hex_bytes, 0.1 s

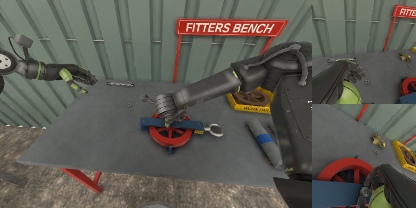R 74 436 353, 0 100 -1, 54 1 84, 12, tips 18 27 107, 17 66 108, 6 43 74, -10 41 66, -21 39 60. L -270 255 398, 67 74 -4, -8 1 -100, 61, tips 15 -9 125, 21 -85 126, 4 -85 125, -12 -85 122, -27 -87 109. Base. Head -7 42. Camera 494, 0 67 74, 100 0 0

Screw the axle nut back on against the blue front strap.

80B8048028127FF57FE058008008008008008008008008008008008008008008008008008008008008005CD800800800800800800800800800800800800800800800800800800800800
